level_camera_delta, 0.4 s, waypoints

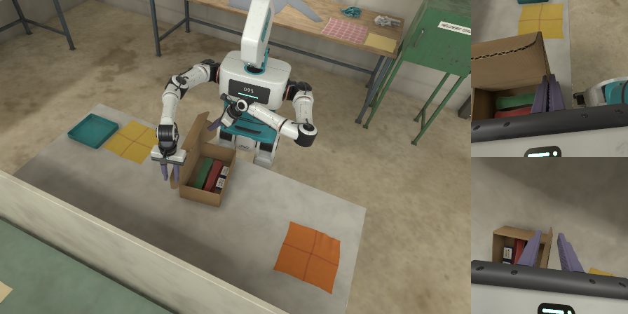R -196 1072 793, 0 100 -5, -98 1 18, 36. L -47 1092 1132, -60 78 17, 28 0 96, 2. Base. Camera 1327, 5 75 65, 100 -7 0

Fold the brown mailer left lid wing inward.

R500499500500500500464 L500500500499500500498 B500500500
